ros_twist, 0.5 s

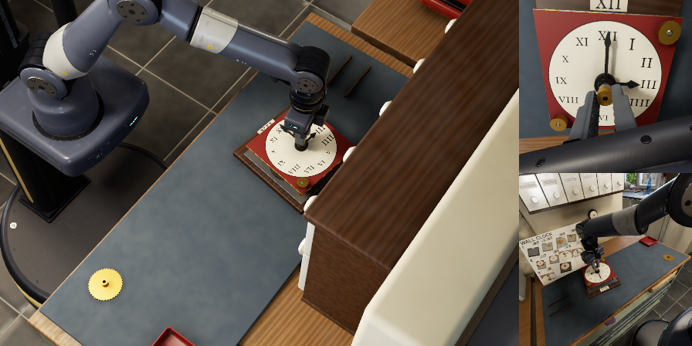R 565 211 113, 1 0 -100, -18 98 0, 18. Base. Camera 991 -561 1478, -28 41 -87, 81 59 1

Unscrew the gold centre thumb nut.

twist: {linear: {x: 0.000, y: 0.000, z: 0.000}, angular: {x: 0.00, y: 0.00, z: 0.01}}
gripper: {position: 0.033}
cmd_vel: {linear: {x: 0.000, y: 0.000}, angular: {z: 0.000}}
